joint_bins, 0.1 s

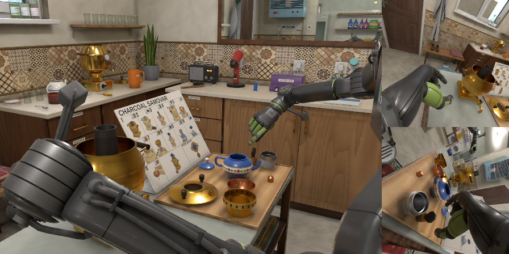R joints -1 69 -4 61 129 -71 -133, 407 -546 865, 51 3 -86, 16 98 14, 44, tips 15 6 125, 15 87 126, 6 43 74, -10 40 66, -21 39 59. L joints 35 34 3 79 76 -74 20, 590 294 1039, 7 -81 -58, -100 -9 0, 20, tips 15 -22 124, 15 -71 125, 6 -43 74, -10 -40 66, -21 -39 59. Torso joints 462. Base. Camera 250 688 1279, 30 -91 -28, -95 -32 0

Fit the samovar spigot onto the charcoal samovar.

134 124 125 122 125 125 125 112 128 128 128 128 128 128 128 128 128 128 128 128 128 128 128 128 128 128 128 128 128 128 53 128 128 128 128 128 128 128 128 128 128 128 128 128 128 128 128 128 128 128
